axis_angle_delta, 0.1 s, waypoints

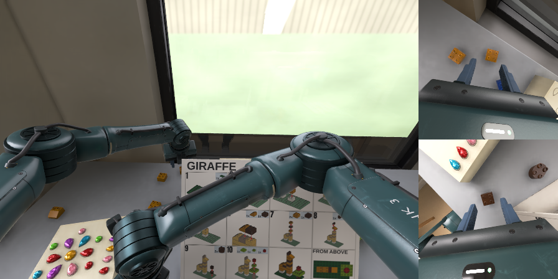R 261 144 815, 10 19 -98, 92 -40 1, 52. L 655 142 815, 39 13 -91, 31 -95 0, 52. Base. Camera 119 4 1254, 85 4 -52, 4 -100 0

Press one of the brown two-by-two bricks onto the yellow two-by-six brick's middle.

right position: 0.0 0.0 0.0
left rotation: -0.72 0.67 -0.17 0.6
base: 0.0 0.0 0.0
